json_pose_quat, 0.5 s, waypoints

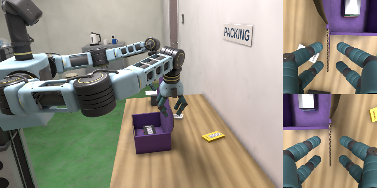R 577 -171 204, 5 24 -97, 99 -12 3, 29, tips 19 -22 131, 19 23 131, -19 24 131, -19 -24 131. L 607 124 205, 0 -24 -97, -100 10 -2, 21, tips 19 18 131, 19 -19 131, -19 -19 132, -19 18 132. Base. Camera 322 -915 548, 18 93 -33, 97 -21 -7
{"right": {"position": [0.577, -0.171, 0.204], "rotation": [0.072, -0.740, -0.661, -0.101], "gripper": 0.029, "thumb": [0.019, -0.022, 0.131], "index": [0.019, 0.023, 0.131], "middle": [-0.019, 0.024, 0.131], "ring": [-0.019, -0.024, 0.131]}, "left": {"position": [0.607, 0.124, 0.205], "rotation": [0.083, 0.666, -0.736, 0.089], "gripper": 0.021, "thumb": [0.019, 0.018, 0.131], "index": [0.019, -0.019, 0.131], "middle": [-0.019, -0.019, 0.132], "ring": [-0.019, 0.018, 0.132]}, "base": [0.000, 0.000, 0.000]}

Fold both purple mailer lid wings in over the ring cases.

{"right": {"position": [0.577, -0.170, 0.202], "rotation": [0.072, -0.740, -0.661, -0.102], "gripper": 0.023, "thumb": [0.019, -0.020, 0.131], "index": [0.019, 0.018, 0.131], "middle": [-0.019, 0.018, 0.130], "ring": [-0.019, -0.019, 0.131]}, "left": {"position": [0.607, 0.123, 0.203], "rotation": [0.083, 0.666, -0.736, 0.090]}}
